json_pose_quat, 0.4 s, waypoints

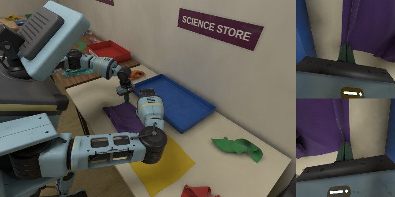R 561 -154 13, 1 1 -100, 99 -14 1, 2. L 598 93 13, 1 0 -100, -99 15 -1, 2. Base. Camera 125 -643 714, 53 58 -62, 75 -66 2
{"right": {"position": [0.561, -0.154, 0.013], "rotation": [0.001, 0.753, 0.658, 0.007], "gripper": 0.002}, "left": {"position": [0.598, 0.093, 0.013], "rotation": [0.003, -0.653, 0.757, -0.005], "gripper": 0.002}, "base": [0.000, 0.000, 0.000]}

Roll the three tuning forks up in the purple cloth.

{"right": {"position": [0.558, -0.155, 0.009], "rotation": [-0.001, 0.754, 0.657, 0.002], "gripper": 0.003}, "left": {"position": [0.596, 0.093, 0.009], "rotation": [-0.001, -0.654, 0.756, -0.004], "gripper": 0.000}}
